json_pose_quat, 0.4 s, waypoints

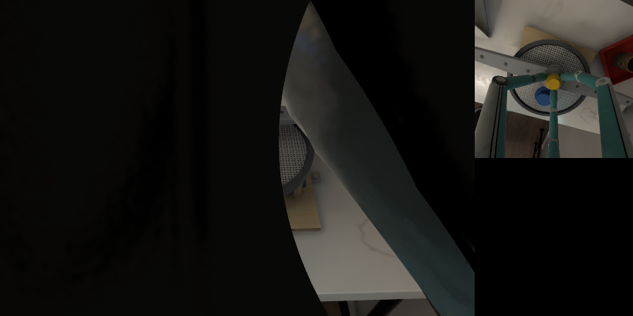R 537 -297 160, 0 0 -100, -17 -99 0, 29, tips 0 -21 199, 17 11 199, -19 10 199. Base. Camera 65 -258 560, 66 -3 -75, -2 -100 1
{"arm": {"position": [0.537, -0.297, 0.160], "rotation": [0.001, 0.996, -0.085, 0.001], "gripper": 0.029, "thumb": [0.000, -0.021, 0.199], "index": [0.017, 0.011, 0.199], "middle": [-0.019, 0.010, 0.199]}, "base": [0.000, 0.000, 0.000]}

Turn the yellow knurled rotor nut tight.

{"arm": {"position": [0.537, -0.297, 0.161], "rotation": [0.000, 0.918, 0.398, 0.001], "gripper": 0.040, "thumb": [0.000, -0.027, 0.199], "index": [0.023, 0.014, 0.199], "middle": [-0.023, 0.013, 0.199]}}
